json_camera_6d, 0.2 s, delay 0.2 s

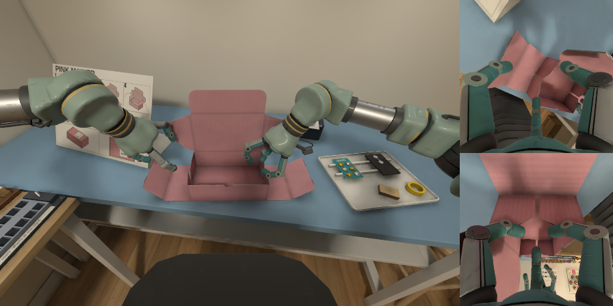R 83 38 567, -48 65 59, -43 41 -81, 41, tips 0 -28 131, 24 14 131, -26 15 132. L -185 4 531, 25 40 88, 34 -89 31, 88, tips 0 52 147, 45 -26 146, -45 -26 147. Base. Head 0 41. Camera 478, 0 -75 -66
{"right": {"position": [0.083, 0.038, 0.567], "rotation": [0.767, 0.636, -0.082, -0.426, 0.410, -0.807], "gripper": 0.041, "thumb": [0.000, -0.028, 0.131], "index": [0.024, 0.014, 0.131], "middle": [-0.026, 0.015, 0.132]}, "left": {"position": [-0.185, 0.004, 0.531], "rotation": [-0.908, -0.220, 0.356, 0.336, -0.890, 0.306], "gripper": 0.088, "thumb": [0.000, 0.052, 0.147], "index": [0.045, -0.026, 0.146], "middle": [-0.045, -0.026, 0.147]}, "base": [0.000, 0.000, 0.000], "head": [-0.001, 0.722]}

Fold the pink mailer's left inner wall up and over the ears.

{"right": {"position": [0.083, 0.042, 0.570], "rotation": [0.764, 0.639, -0.087, -0.426, 0.399, -0.812], "gripper": 0.044, "thumb": [0.000, -0.030, 0.133], "index": [0.026, 0.015, 0.132], "middle": [-0.026, 0.015, 0.132]}, "left": {"position": [-0.169, 0.004, 0.530], "rotation": [-0.989, 0.011, 0.146, 0.062, -0.872, 0.485], "gripper": 0.088, "thumb": [0.000, 0.052, 0.147], "index": [0.045, -0.026, 0.146], "middle": [-0.045, -0.026, 0.146]}, "base": [0.000, 0.000, 0.000], "head": [-0.001, 0.722]}
